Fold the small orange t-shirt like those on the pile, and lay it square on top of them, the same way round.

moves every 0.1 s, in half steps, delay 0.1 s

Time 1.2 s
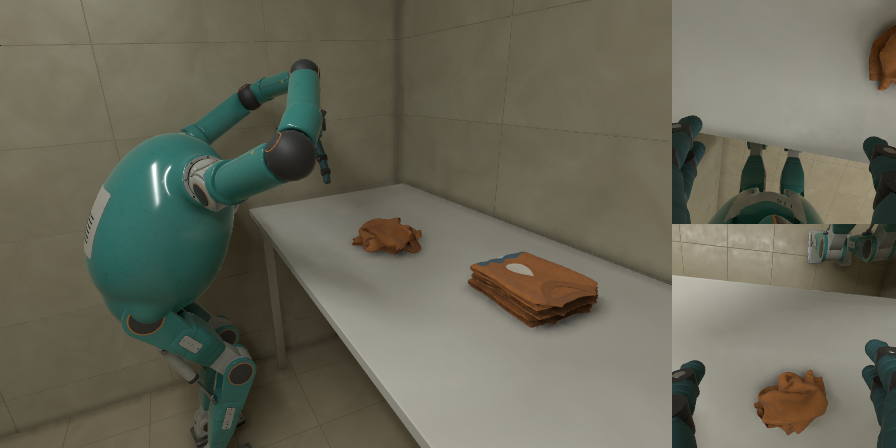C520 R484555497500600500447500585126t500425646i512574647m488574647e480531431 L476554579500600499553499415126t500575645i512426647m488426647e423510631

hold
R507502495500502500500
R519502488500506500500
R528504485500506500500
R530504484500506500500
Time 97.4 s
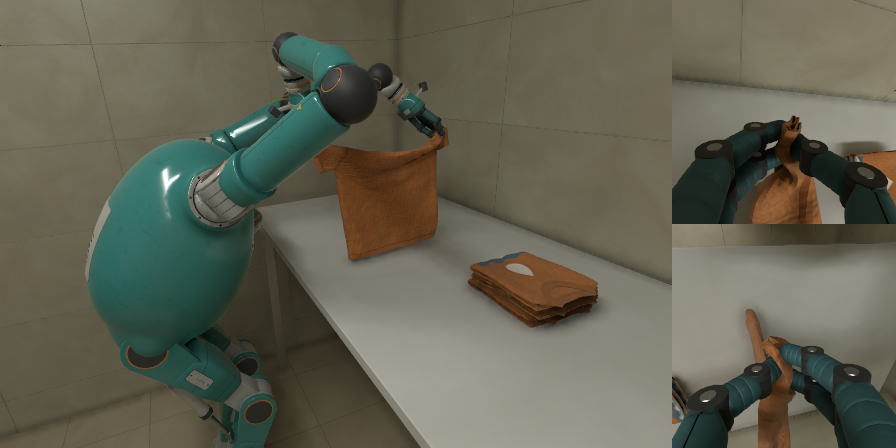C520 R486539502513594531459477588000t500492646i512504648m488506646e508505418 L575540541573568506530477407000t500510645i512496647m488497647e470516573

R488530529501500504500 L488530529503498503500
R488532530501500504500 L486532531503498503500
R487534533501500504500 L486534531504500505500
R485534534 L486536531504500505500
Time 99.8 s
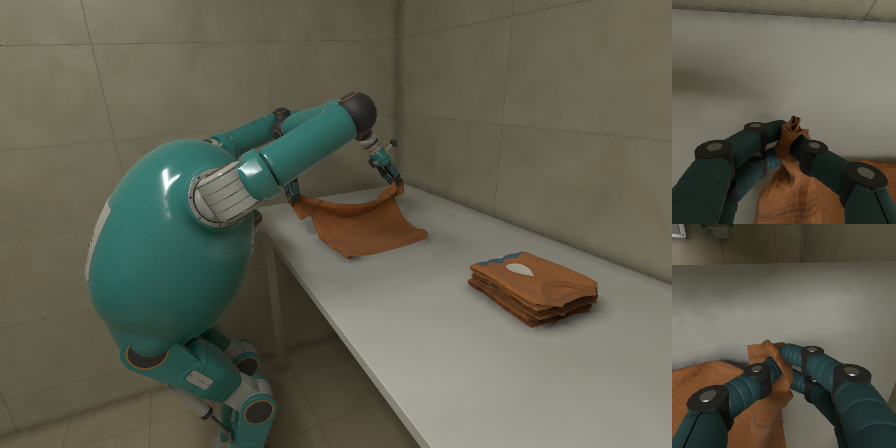C520 R464587554498594535460467586000t500492646i512504648m488506646e513518477 L552588593553582521539498408000t500510645i512496647m488497647e453532610

R483528539503500503500 L483528539500498506500
R484528536 L484528536502498506500
R486526536501500502500 L485526534502498506500
R487524533501500502500 L487524533502500506500
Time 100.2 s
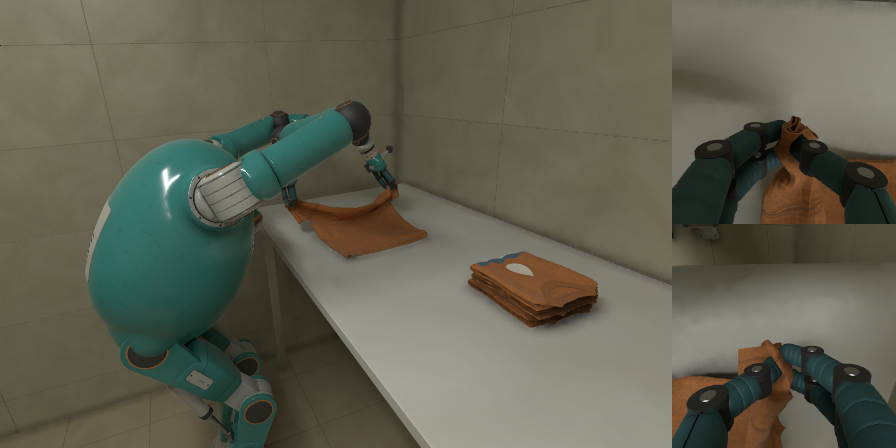C520 R460594562496593536460466585000t500492646i512504648m488506646e511522486 L548594601549584523540501409000t500510645i512496647m488497647e450534613

R486522531 L486522531500500506500
R488520529501500502500 L487520527
R489518526501500504500 L488516524501500504500
R491516521 L490516523501500504500
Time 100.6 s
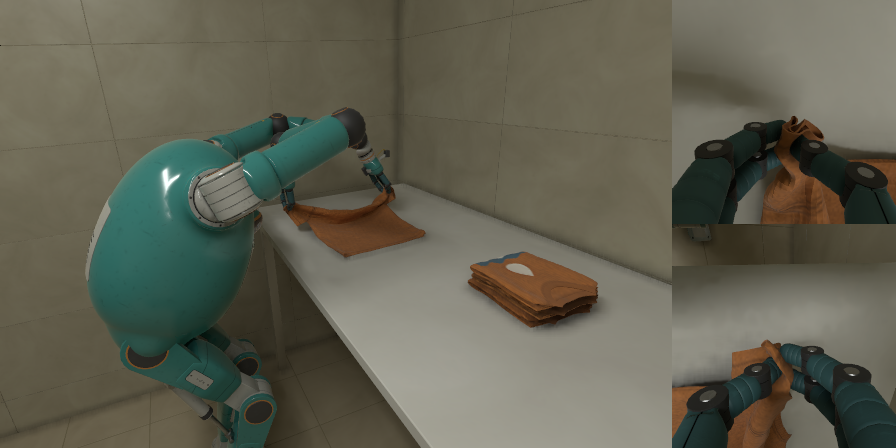C520 R457598569495593536461465585000t500492646i512504648m488506646e508527492 L546599607546586523541503409000t500510645i512496647m488497647e448536615

R492514518 L491514521
R492510514 L492510514501498502500
R496504506
hold
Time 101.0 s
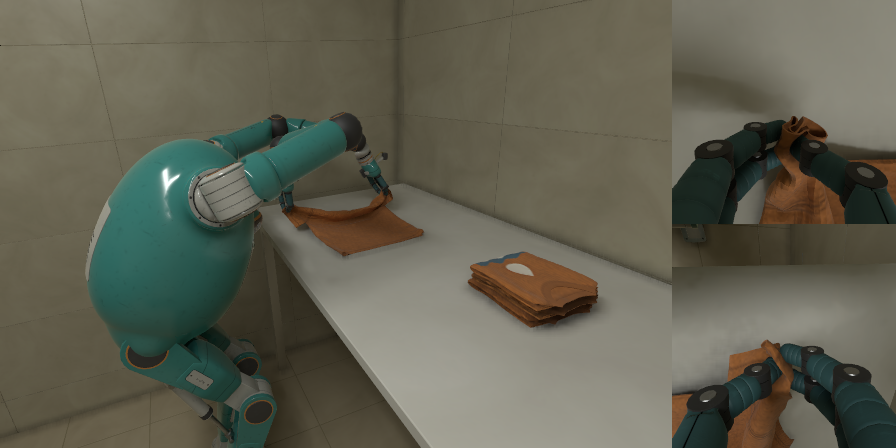C520 R455601573494593537461464585000t500492646i512504648m488506646e506530496 L544601611544587524541504409000t500510645i512496647m488497647e447538617

hold
hold
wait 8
R501504502 L500504500
R501508502498500501500e495496504 L499510503
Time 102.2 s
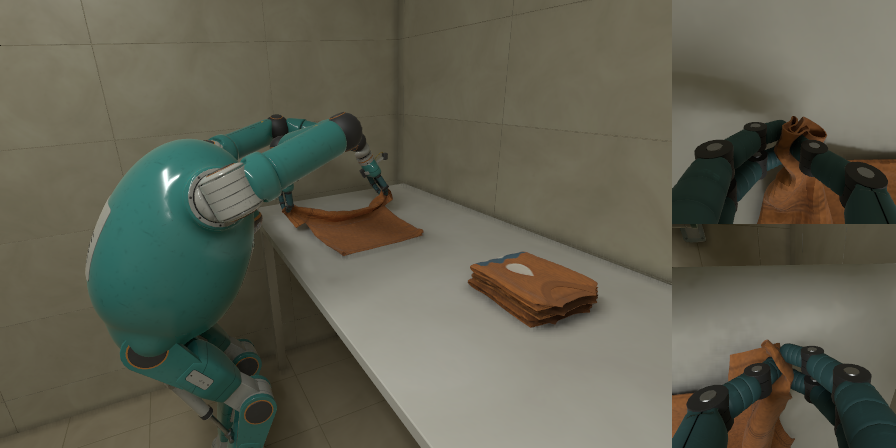C520 R456601573494593537461464585000t500492646i512504648m488506646e506530496 L544601611544587524541504409000t500510645i512496647m488497647e447538617

R501514504e494500507 L499514503
R501514504497500499500e495506509 L498514501498500501500e502500499
R501516504496500500500 L498516501499502503500
R501516504496500500500 L499512503
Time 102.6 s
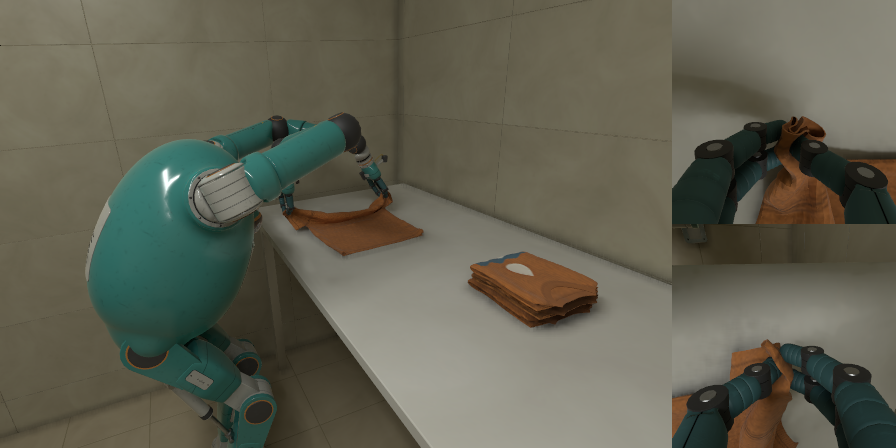C520 R456604573494593535461465585000t500492646i512504648m488506646e505530497 L543604611543587524541504409000t500510645i512496647m488497647e447539617

R503520503495500498500 L496520501
R501518504495500498500 L496520501498500501500
R500518504496500500500 L496520501
R501518504496500500500 L499518503
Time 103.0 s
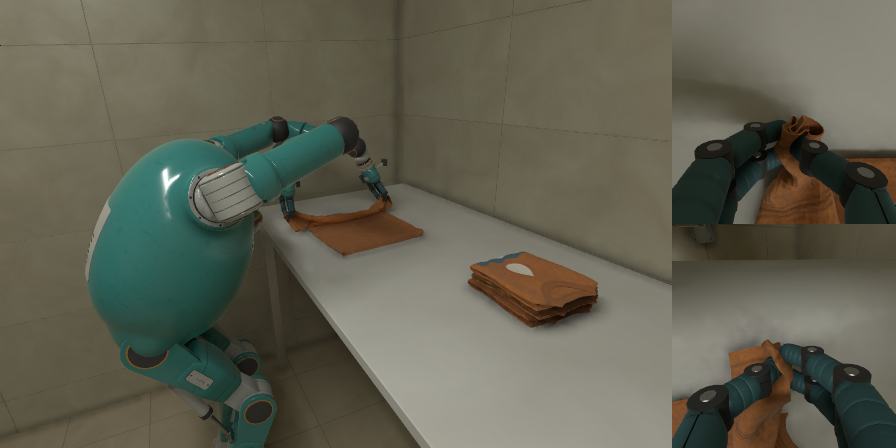C520 R456607574495595532461469587000t500492646i512504648m488506646e504532499 L543608612543587523540504409000t500510645i512496647m488497647e447540617

R501518504496500500500 L499516503501500502500
R501518504496500500500 L496516501
R501518504496500500500 L496516501499500503500
R501516504496500500500 L498516501
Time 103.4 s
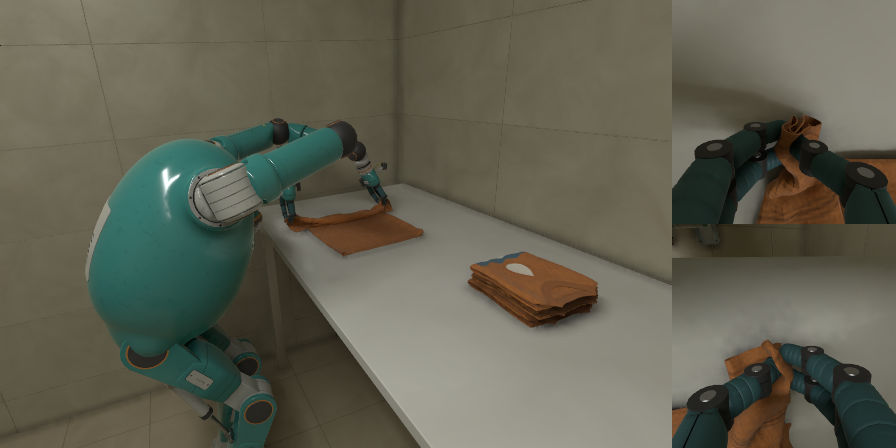C520 R457611575496596529461472588000t500492646i512504648m488506646e503535501 L542611612542588523540504409000t500510645i512496647m488497647e448541617

R501512504 L500512500
R503510501497500499500 L498510501
L498506501
R500502500
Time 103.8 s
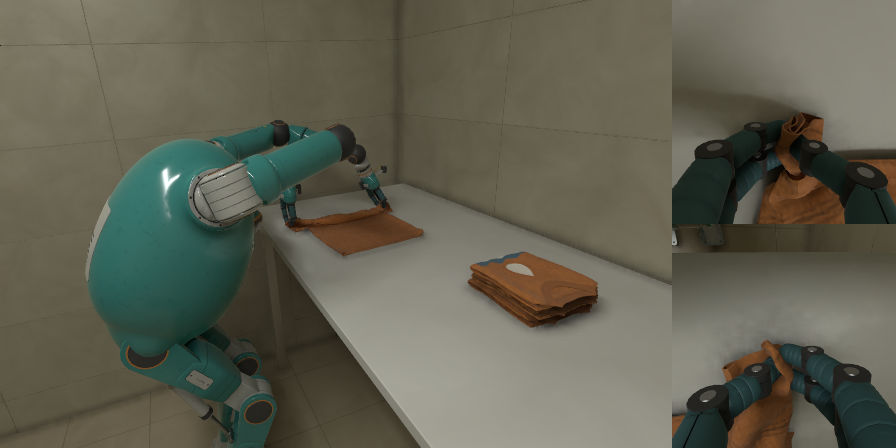C520 R457614575496596526460475588000t500492646i512504648m488506646e502537503 L542614612541588522540504409000t500510645i512496647m488497647e448543617

hold
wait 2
Rt500523486i500481490m500484492 L501500502t500479488i500515491m500515491
R499498503t500505494i500499496m500500497 Lt500495496i500499497m500499497
Rt500484499i500517499m500519500 L499498503t500515500i500482500m500482500
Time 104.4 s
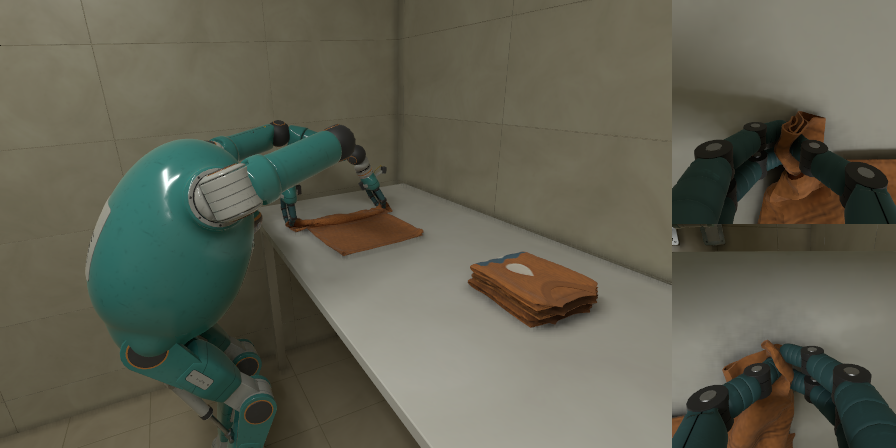C520 R457615575496597526460475588000t500492646i512504648m488506646e502537503 L542615613541588522540504409000t500510645i512495647m488496646e448543617

R499498503t500478500i500524500m500524501 Lt500523501i500475501m500476501
R499498503t500474501i500528500m500526501 L499498503t500525502i500474501m500474501
R497498503t500486500i500516500m500514500 L499498503t500513500i500485500m500484500
R497498503t500495500m500505500 L499496503t500504500i500494500m500493500
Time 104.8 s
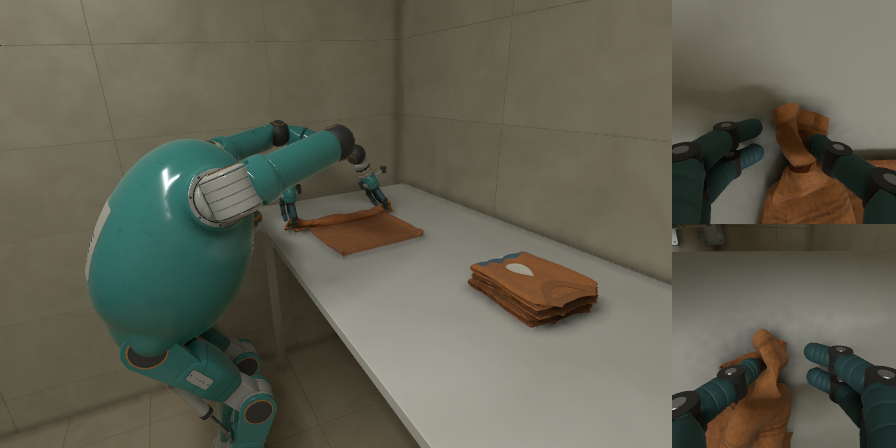C520 R457614576496597526461475588042t500469646i512528647m488529647e502537503 L542614613541588522540504409042t500531646i512471647m488472647e447543617

Ri500501500 L499496503i500499500
R499498503 L499498503t500499500
R499498503 L499498503
R499498503 L499498503
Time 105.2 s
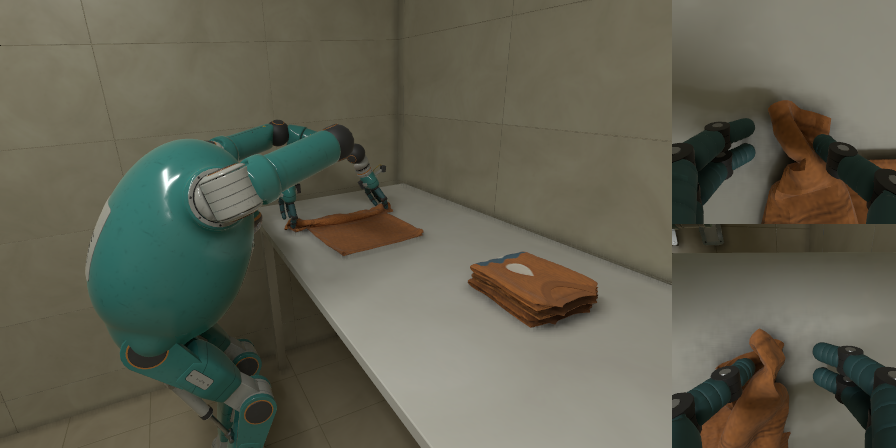C520 R456614577496597526460475588047t500467646i512531646m488532647e501537503 L542614614541588522540504409047t500533645i512468647m488469647e447543618

R499498503 L499498503
R499498503
L499498503
hold
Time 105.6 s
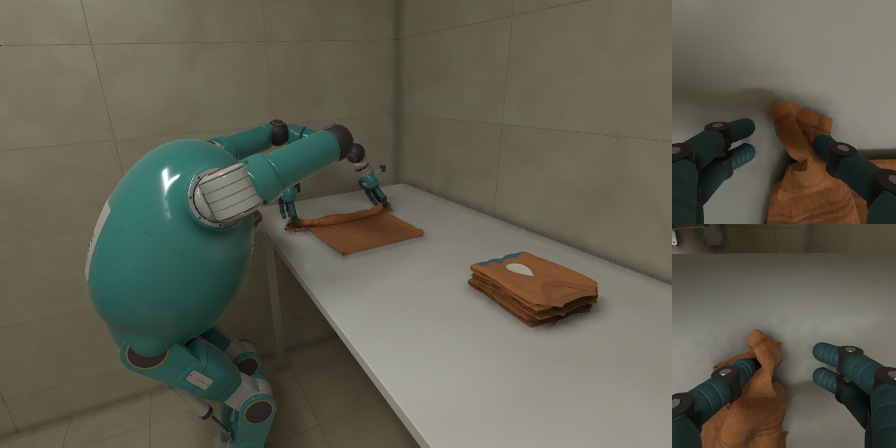C520 R456613577496597526460475588047t500467646i512531646m488532647e501537504 L541613614541588522540504409047t500532645i512468647m488469647e447542618

hold
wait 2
R500484500498500501500t500492500i500508500m500508500 L497486499498496501500t500508500i500492500m500492500
R500468500t500483500i500517500m500516500 L496472500496494501500t500517500i500484500m500483500
R500460500496500500500t500476500i500524500m500524500e494476500 L496462500496494501500t500524500i500476500m500476500
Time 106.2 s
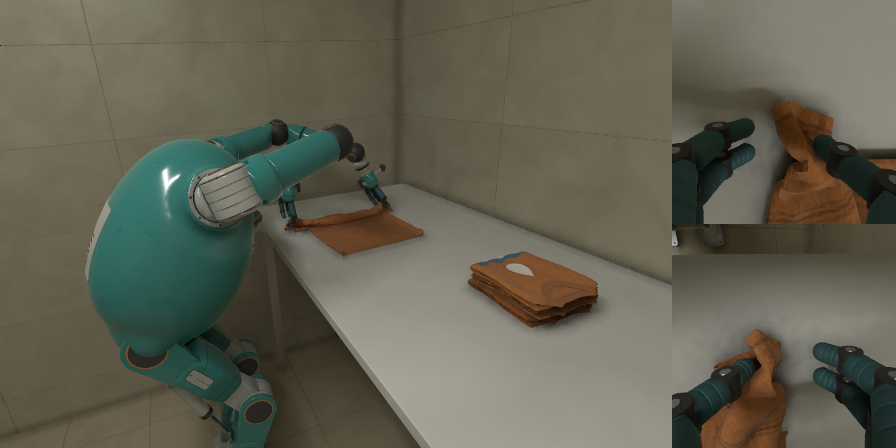C520 R456612577496597525461475588049t500466646i512532646m488533647e501537504 L541612614541589522541504409049t500534645i512467647m488467647e446542618

R500460500t500474500i500527500m500527500e494474500 L496460501496494501500t500527500i500474500m500474500
R503460501496500500500t500472499i500528499m500528499e493476498 L494460500495494504500t500527500i500475500m500472500e497484499
R503460503496500500500t500483500i500518500m500518500 L494462500495494504500t500516500i500485500m500482499e496482500
R504464500496496500500i500511499m500511499 L489466500494492502500t500508500i500488499m500489499
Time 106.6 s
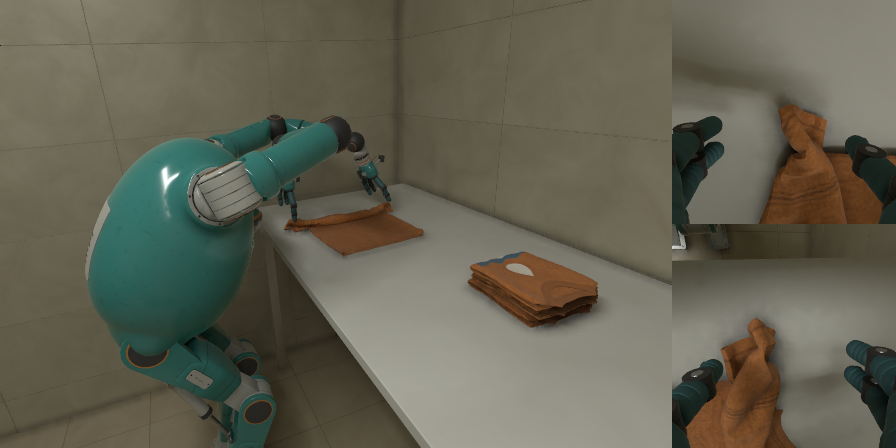C520 R456603577496597523461478589110t500436646i512563647m488563647e499531503 L540603614539590521545501411110t500565646i512438648m488437648e445538618

R506464500497492497500t500495499 L490462502494488502500t500506499
R509468494497488497500t500497499 L489470500493486503500t500504499
R512468491497484497500 L489470498493486503500t500502500
R517468489497482497500 L485470500493484503500
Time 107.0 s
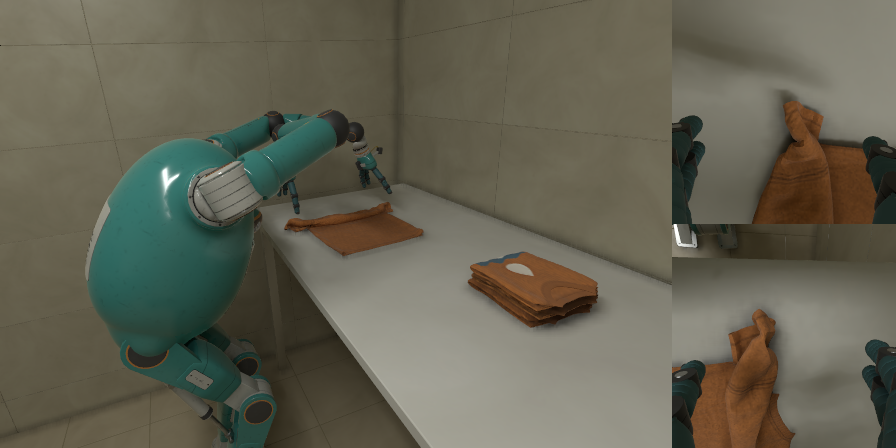C520 R458596577497598520455481587126t500425645i512574646m488574647e499528503 L538596614535592520552498415126t500576645i512426647m488426647e444534618

R522470485497480497500 L483470500493482503500
R528470478497480497500 L481472501493482503500
R530470473497480497500 L480472499491482504500
R535472469497480497500 L478472500491482504500
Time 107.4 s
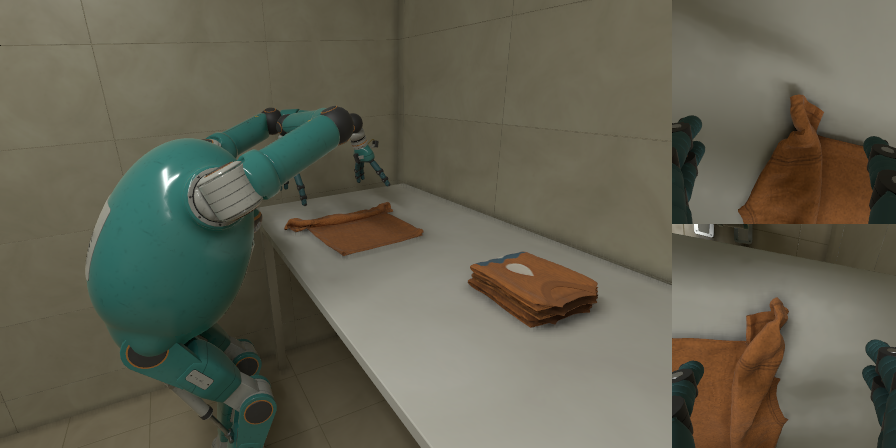C520 R462589574496598517443484580126t500424645i512574646m488574647e502526499 L534590614531593519563495422126t500576646i512426647m488426647e442531618

R538472466497478497500 L478472498491480504500
R542474464497478497500e525486460 L478474498491480504500
R543474462496478495500 L476476499491480504500
R545474461496478495500 L471478498491480504500
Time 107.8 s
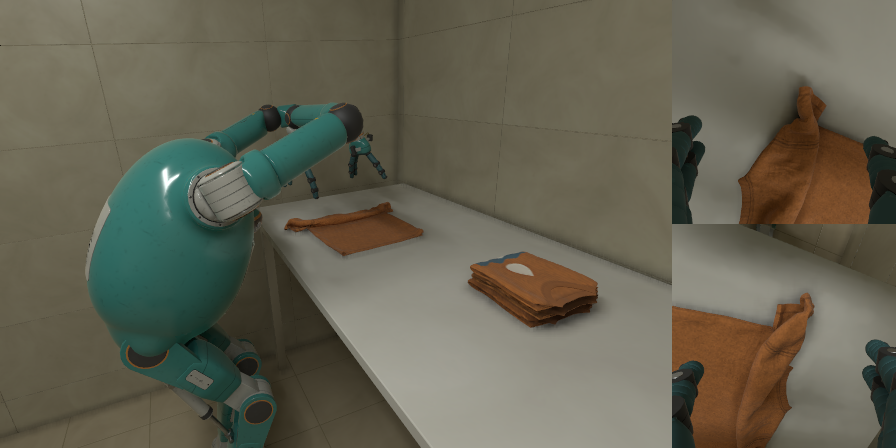C520 R471583566496599514430487570126t500424645i512574646m488574647e507523491 L529584614526595516574491433126t500575646i512426647m488426647e440529619

R547476460496478495500 L473476498491480504500
R549478459497476497500 L475478497489480504500
R547480460497476497500 L476478499489480504500
R544482464496478495500e516492464 L474480499489478504500
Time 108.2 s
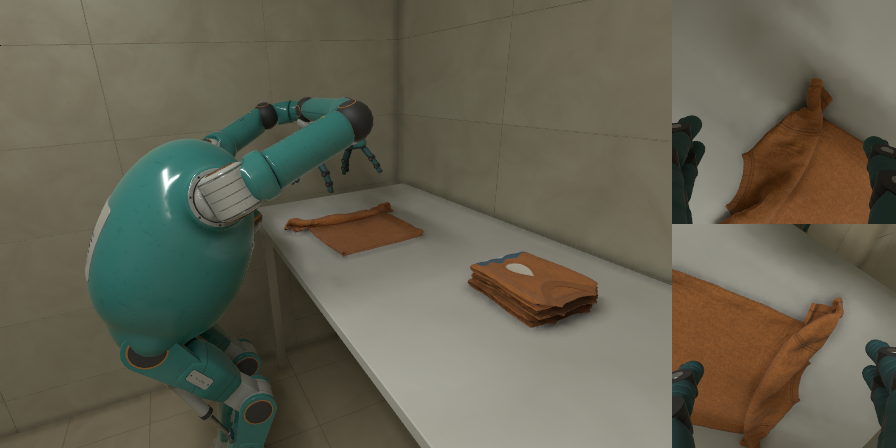C520 R481577557497599511419491557126t500424645i512574646m488574647e513522482 L523579614521597512583489446126t500575646i512426647m488426647e437527620

R541482467496478495500e513492467 L475480497491478504500
R540482469497476497500e513496467 L475482497491480504500
R540484471497476499500 L477484496491480506500
R539482474497476499500 L479482495493478505500
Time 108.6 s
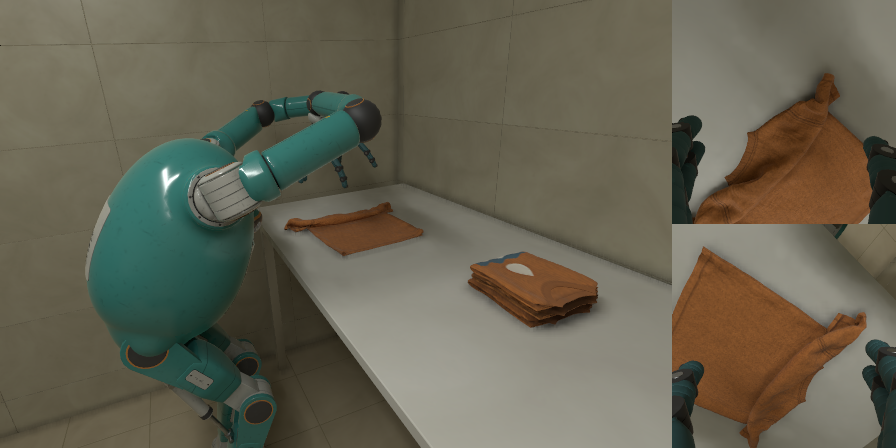C520 R490573550498600509410495542126t500424645i512574646m488574647e516521475 L517574613517598508591488461126t500575646i512426647m488426647e434525621

R539484474497476499500 L480482497497476503500e489482498
R537484475497476499500 L480484497497478503500
R537484475499478498500 L481484497497478503500
R537486475497478497500 L481486495495478504500
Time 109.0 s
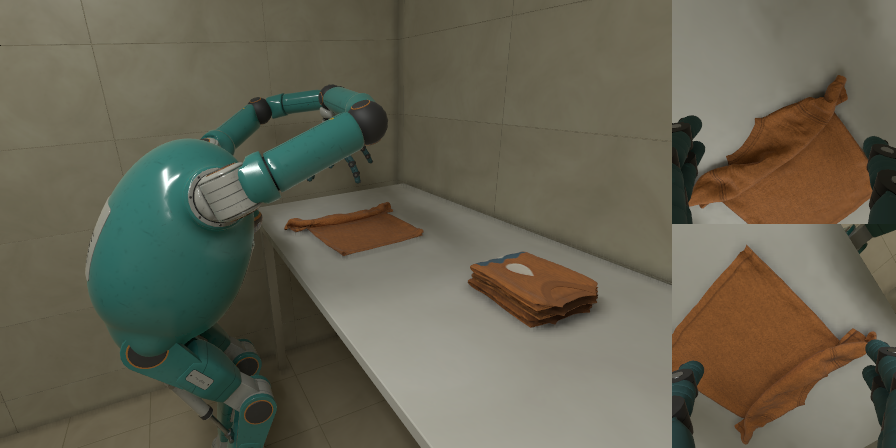C520 R499569544497600507403496525126t500424645i512574646m488574647e519522469 L512571612513599507597489477126t500575646i512426647m488426647e432522621

R537486475497478497500 L479486495495478504500
R536486477497478499500 L481486497497478503500
R536488477497478499500 L481486497497480503500
R536490477499478498500 L483486496497480503500
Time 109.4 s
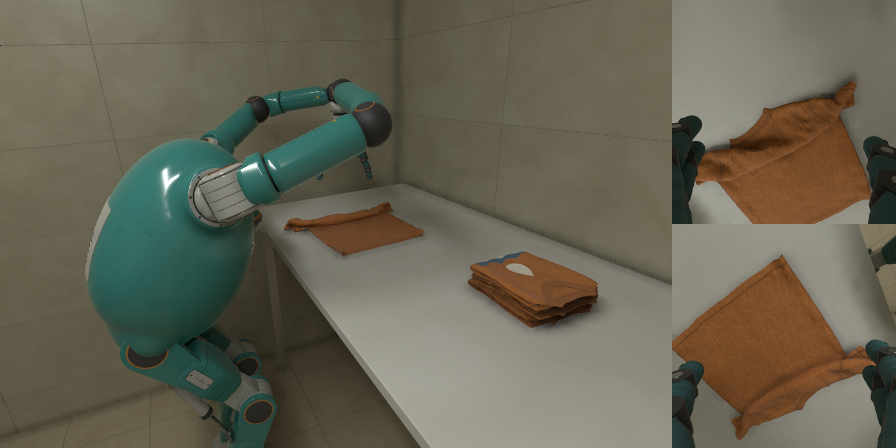C520 R507566538498600505400498508126t500424645i512574646m488574647e520523464 L508567611509599506599491494126t500575646i512426647m488426647e430521621

R534490478499480498500e503494480 L483488496497480503500
R533490481497480499500 L483490496497480503500
R533490481497480499500 L484490498495482504500
R531492481497480499500 L484492498495482504500
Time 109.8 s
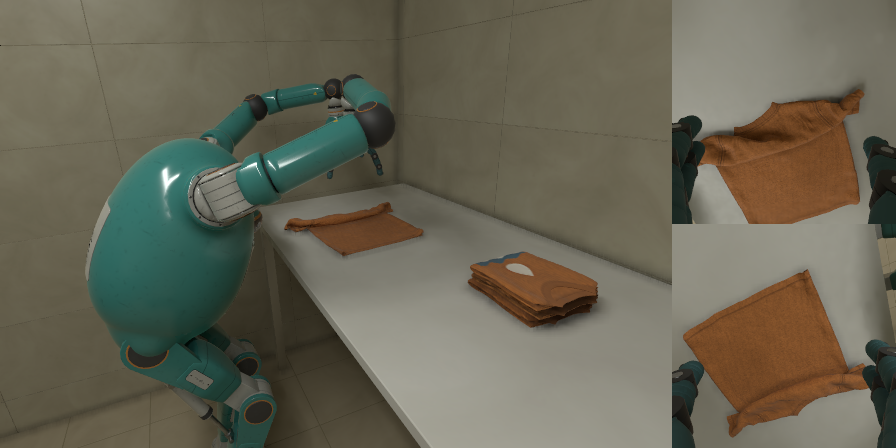C520 R514564534498600503400499492126t500424645i512574646m488574647e521522459 L504565610506600505599493510126t500575646i512426647m488426647e428519621

R530494484499482498500 L486490497497482503500
R528494485499484498500 L486492497499484503500
R528494485500484500500 L488494496499484503500
R526496485498484501500 L488494496497484503500
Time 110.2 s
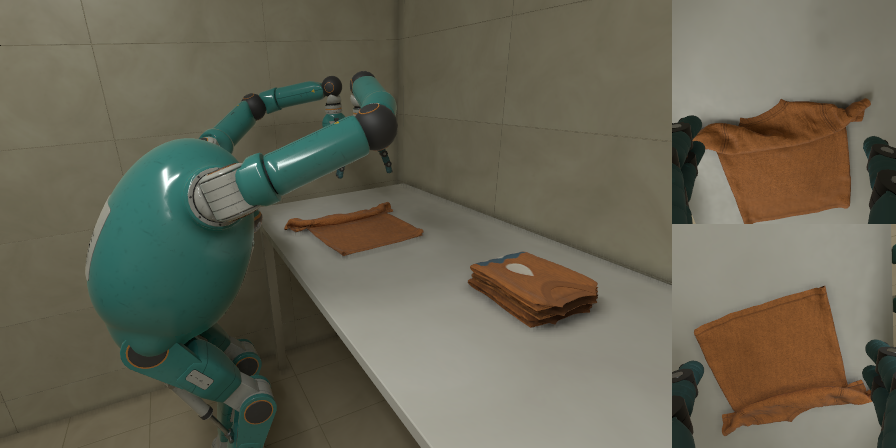C520 R521562530499600502402499478126t500424645i512574646m488574647e522523457 L501563610503600503597496523126t500575646i512426647m488426647e427519621

R525498486497484499500 L488494496497486503500
R523498489499486498500e499494492 L490496497497486503500
R522498489499488498500e497488493 L490496495498488501500
R520496490499488498500e496488491 L490496497498490501500
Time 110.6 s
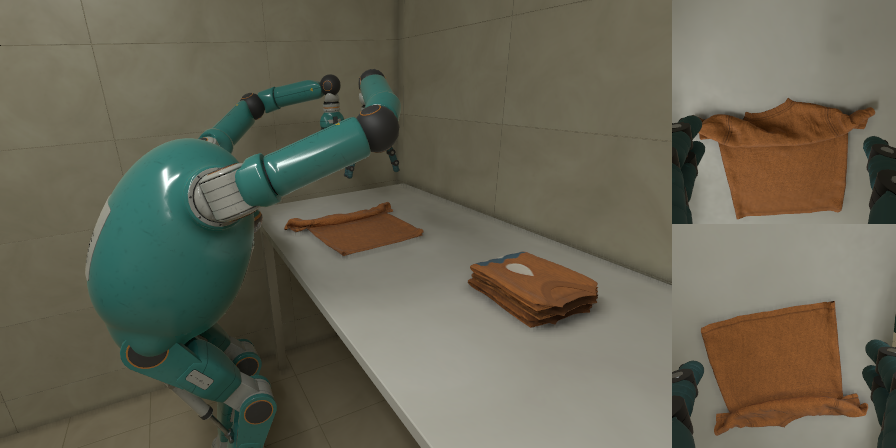C520 R527562527499600501406499467126t500424645i512574646m488574647e522524455 L498562609501600501594499534126t500575646i512426647m488426647e426518621

R516498492500490500500e497490493 L493496498498490501500
R509500494500494500500 L496500500
hold
R500498500
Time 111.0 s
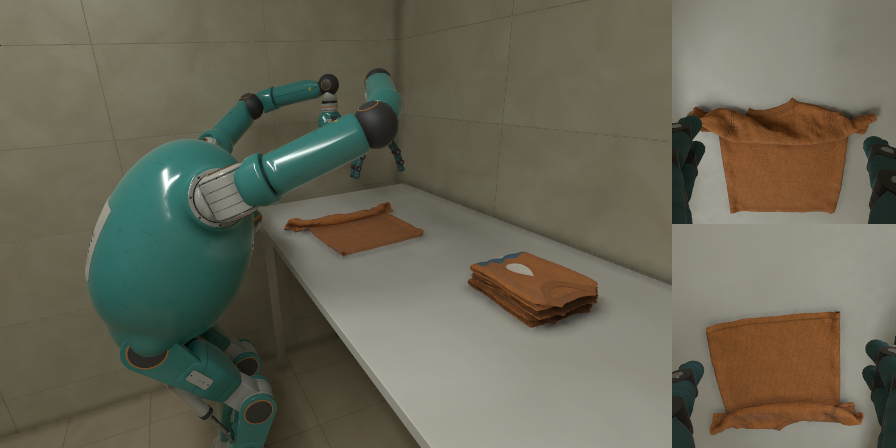C520 R530561525499600500408499460126t500424645i512574646m488574647e522522453 L497561608500600500592500540126t500575646i512426647m488426647e424518622

hold
Lt500495500i500505500m500505500
L504504500500506500500t500488500i500512500m500512500
L507506502500512500500i500512500
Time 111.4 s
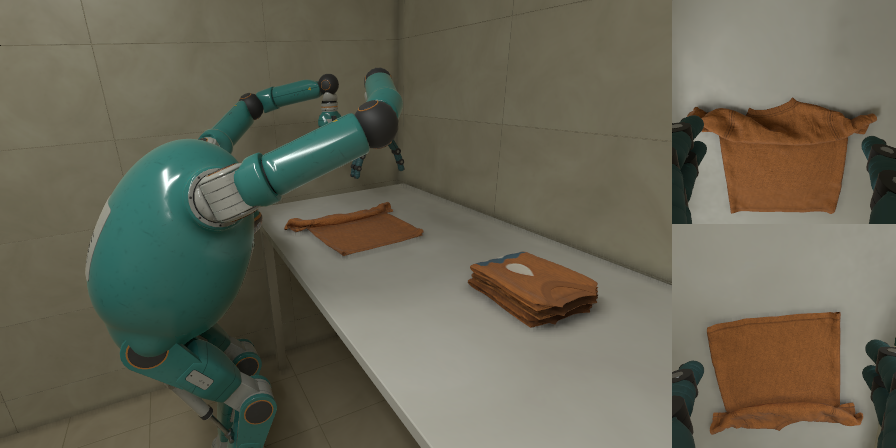C520 R530561525500600500408500460126t500424645i512574646m488574647e522522453 L497561608500600500592500540126t500572646i512429647m488429647e424518622

L509508501500516500500t500491499i500511499m500510499
L509510501500518500500t500493499i500511499m500510499
L509512501500520500500t500494500i500511500m500511500
L511512502500520500500t500494500i500512500m500512500
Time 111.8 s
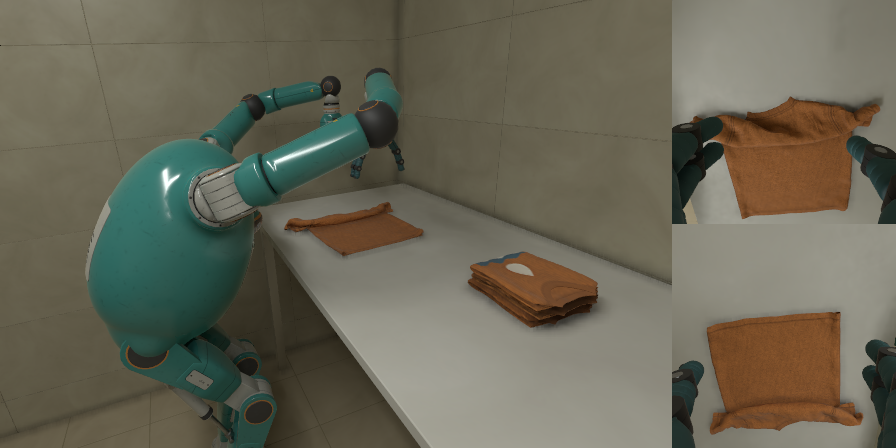C520 R530561525500600500408500460126t500424645i512574646m488574647e522522453 L499563609500600500596500528099t500560646i512444646m488443647e426519622

L511514502501522502500t500493500i500513500m500512500
L511516500500524500500t500492500i500512500m500512500e509498496
L511518500500526500500t500492500i500512500m500512500e508504499
L511520502500526500500t500492500i500505500m500511500e511508500
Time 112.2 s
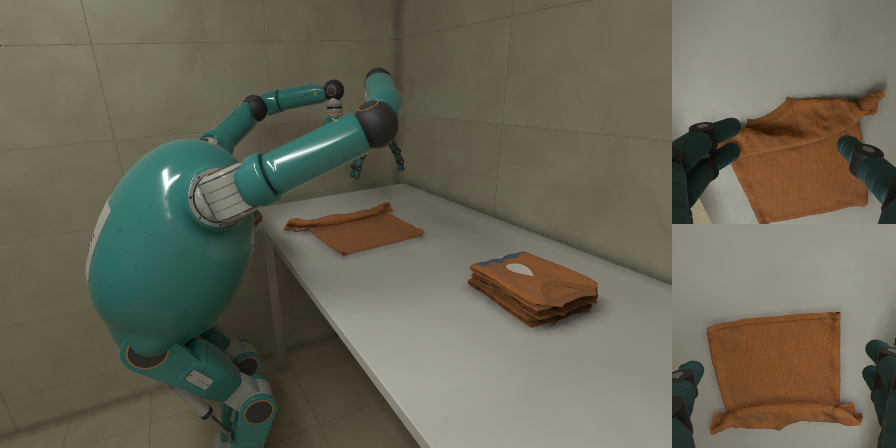C520 R530561525500600500408500460126t500424645i512574646m488574647e522522453 L501566609500600500599500511077t500552646i512459646m488457647e428520621

L513524501500526500500t500491500i500505500m500505500e511510500
L513524501500528500500t500491500i500504500m500504500e510506498
L513526501500528500500t500491500i500504500e511512500
L513526501500530500500t500499500m500503500e511512500
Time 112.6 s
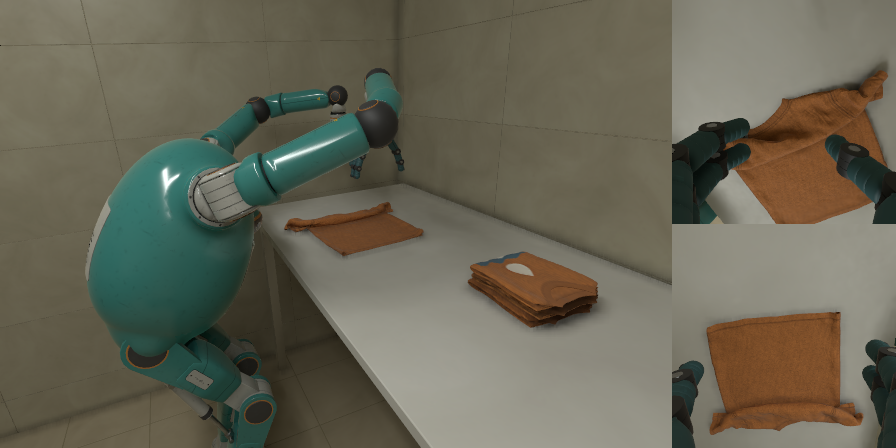C520 R530561525500600500408500460126t500424645i512574646m488574647e522522453 L504571609499600500599501490059t500542646i512465646m488465647e430522621

L513528499500530500500t500490499i500510499m500510499
L513530499500530500500t500498500i500501500m500501500
L513530501500530500500t500489498i500506499m500506499
L511532502500530500500t500499500i500496500m500496500
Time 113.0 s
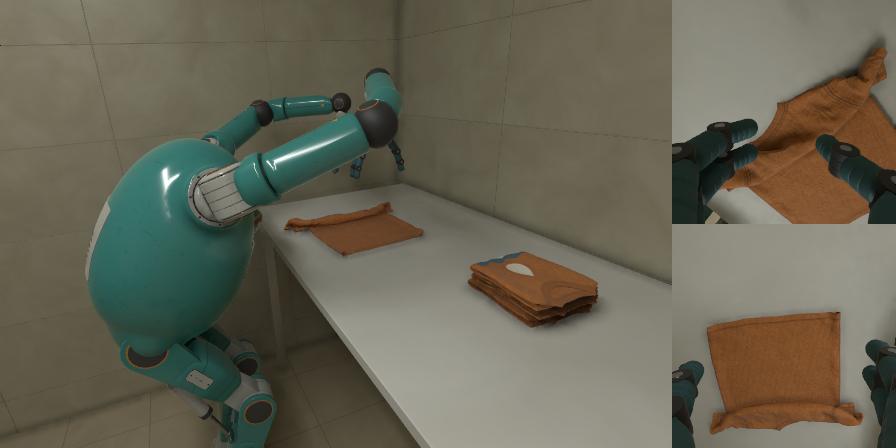C520 R530561525500600500408500460126t500424645i512574646m488574647e522521453 L507578609499600500595501467048t500535646i512470646m488470646e433524621

L511534500499532498500
L513534499500532500500i500496501
L513534499500530500500
L513534499500530500500
